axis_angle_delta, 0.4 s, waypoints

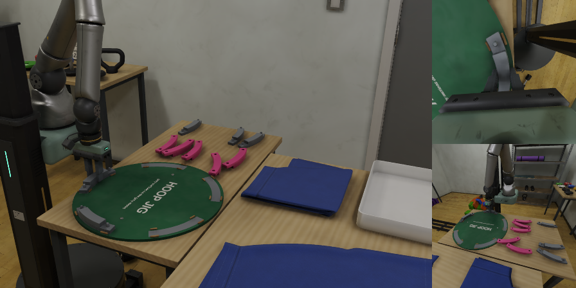R -89 -265 19, 0 0 -100, 0 100 0, 26. Camera -1066 -1135 685, 83 38 -41, 42 -91 0

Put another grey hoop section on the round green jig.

position: 0.0 0.0 -0.1; rotation: 0.69 -0.58 0.43 0.1; gripper: 4.0
